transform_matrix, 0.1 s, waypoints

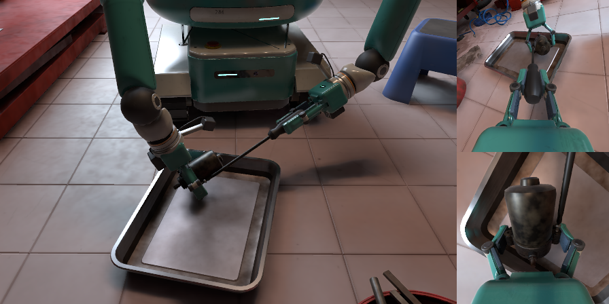R 550 -145 30, -13 37 -92, 94 33 0, 85. L 512 65 147, 31 -85 -42, -93 -18 -33, 22. Camera 1184 -122 566, -81 7 -58, 9 100 0
right matrix: -0.307 0.943 -0.130 0.550 0.868 0.333 0.368 -0.145 0.390 0.000 -0.921 0.030; gripper: 0.085
left matrix: -0.201 -0.928 0.313 0.512 -0.492 -0.181 -0.852 0.065 0.847 -0.325 -0.420 0.147; gripper: 0.022

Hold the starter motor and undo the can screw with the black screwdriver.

right matrix: -0.318 0.939 -0.132 0.549 0.862 0.344 0.372 -0.144 0.394 0.004 -0.919 0.033; gripper: 0.075
left matrix: 0.257 -0.916 0.308 0.512 -0.354 -0.386 -0.852 0.064 0.899 0.109 -0.423 0.147; gripper: 0.000
